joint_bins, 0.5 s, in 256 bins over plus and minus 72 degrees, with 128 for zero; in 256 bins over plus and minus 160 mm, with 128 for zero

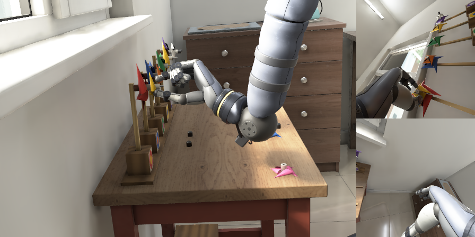R joints 76 49 -50 113 61 -99 50, 545 -226 419, 0 0 -100, 100 0 0, 96, tips 15 -12 123, 21 106 124, 4 106 125, -13 107 122, -28 104 102. L joints 26 80 -98 82 -85 -96 122, 411 593 199, 83 56 3, -40 62 -67, 11, tips 15 -28 125, 15 -65 126, 7 -43 73, -10 -40 64, -21 -39 58. Torso joints 718. Base. Camera -214 1243 393, 64 -71 -29, -76 -65 -8

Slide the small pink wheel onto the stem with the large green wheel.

128 128 128 128 128 128 128 255 128 128 128 128 128 128 128 128 128 128 128 128 128 128 128 125 132 127 138 129 127 124 27 128 128 128 128 128 128 127 128 129 128 128 129 128 128 128 128 128 128 128
